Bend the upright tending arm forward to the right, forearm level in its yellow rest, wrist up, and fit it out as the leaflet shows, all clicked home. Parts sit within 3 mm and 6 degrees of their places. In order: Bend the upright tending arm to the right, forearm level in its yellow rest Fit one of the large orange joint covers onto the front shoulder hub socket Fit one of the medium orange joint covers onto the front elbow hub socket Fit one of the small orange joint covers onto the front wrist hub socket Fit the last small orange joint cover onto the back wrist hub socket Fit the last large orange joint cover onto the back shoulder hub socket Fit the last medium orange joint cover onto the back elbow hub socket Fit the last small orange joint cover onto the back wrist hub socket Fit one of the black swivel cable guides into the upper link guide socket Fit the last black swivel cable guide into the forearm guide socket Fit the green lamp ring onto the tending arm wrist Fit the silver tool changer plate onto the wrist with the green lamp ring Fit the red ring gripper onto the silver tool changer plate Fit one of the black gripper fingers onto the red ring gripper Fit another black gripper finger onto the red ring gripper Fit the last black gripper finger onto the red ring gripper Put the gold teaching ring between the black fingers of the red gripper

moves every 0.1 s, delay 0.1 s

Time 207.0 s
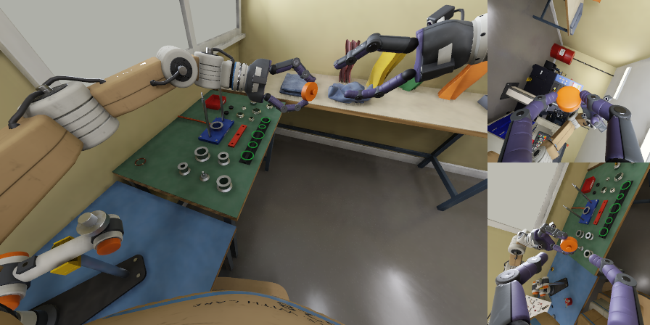C549 R569534328437551558565575506066t500458646i500541647e633512234 L555545341596517480524410538033t500525646i500475646e441539318 E514547

E647500
E633500
E609500
E575500
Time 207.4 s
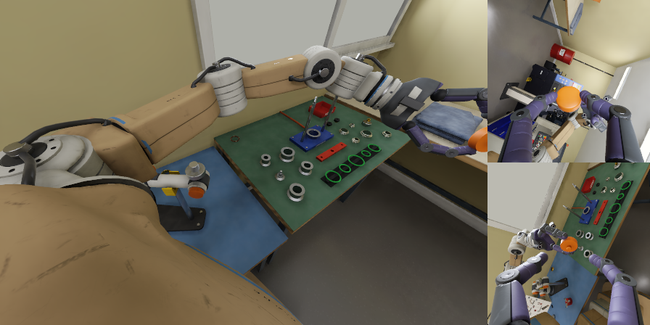C548 R614535271482551584557575467066t500458646i500541647e612512157 L610545290567517428541410517033t500525646i500475646e503539337 E549547

hold
Li500519494
hold
hold
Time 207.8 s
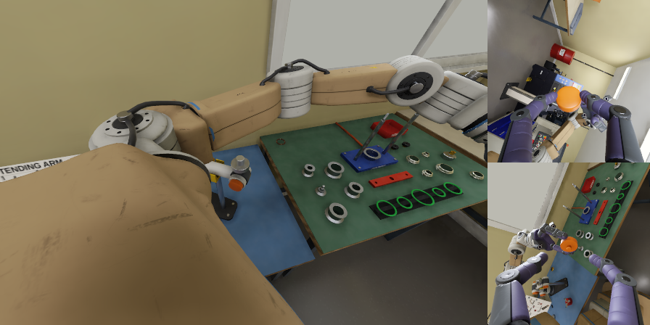C548 R620535249498551586549575457066t500458646i500541647e596512137 L619545268552517416543410509033t500525646i500475646e524539334 E560547

hold
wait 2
R500489495500500499500
R502480490499501497500
R508482484496503492500
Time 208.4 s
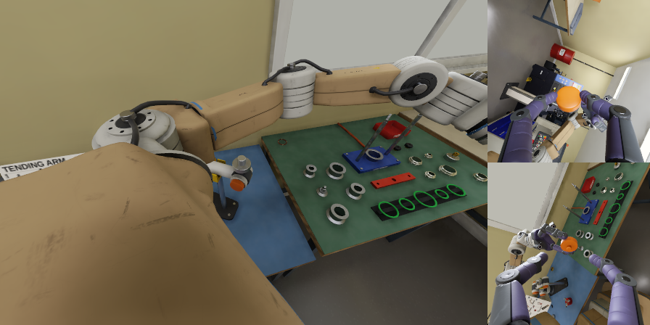C548 R621532246499551586550575456066t500458646i500541647e594510136 L619545267552517416543410509033t500525646i500475646e524539334 E560547

R515490481493504487500
R519500481492505484500
R519509483492506484500
R519514484493506484500
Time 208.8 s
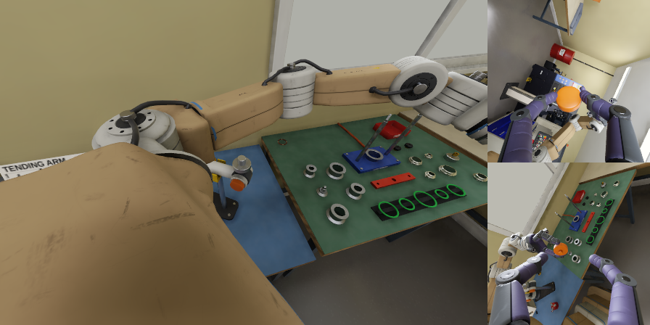C548 R629530239515557581560560447066t500458646i500541647e592507134 L620545267552517416543410509033t500525646i500475646e524540334 E560547

R519517484493506484500
R519519484492506484500
R519520484492506484500
R520523484492506484500
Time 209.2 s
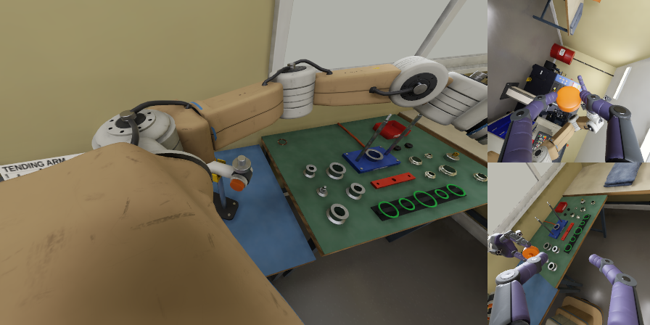C548 R638538231535559573567539436066t500458646i500541647e591510131 L619545267552517416543410509033t500525646i500475646e524539334 E560547

R519523484492506484500e501506496
R519524484492506484500e501506497
R518524485493505484500
R517524486493505485500
